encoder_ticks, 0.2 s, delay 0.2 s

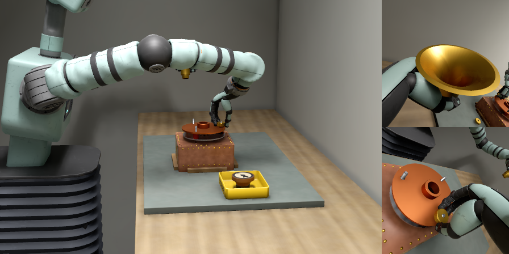R joints 117 44 -113 58 -48 100 45, 571 -123 977, 0 0 -100, -57 82 0, 18, tips 7 25 103, 20 56 104, 4 55 105. L joints 17 75 14 107 140 -57 51, 499 304 1078, 0 -95 -31, -100 0 0, 28, tips 12 -19 104, 19 -58 105, 6 -59 105. Torso joints 185. Base. Camera 350 -1661 1363, 8 97 -25, 100 -9 -1
3376,2554,757,2707,1500,3184,2563,18,7,25,103,20,56,104,4,55,105,2238,2896,2209,3260,3639,1399,2628,28,12,-19,104,19,-58,105,6,-59,105,185,0,0,2048

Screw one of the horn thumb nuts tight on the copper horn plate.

3376,2556,757,2711,1500,3181,2563,25,7,21,103,20,60,104,4,59,104,2240,2896,2208,3258,3640,1398,2628,13,14,-31,101,19,-52,104,6,-53,103,185,0,0,2048
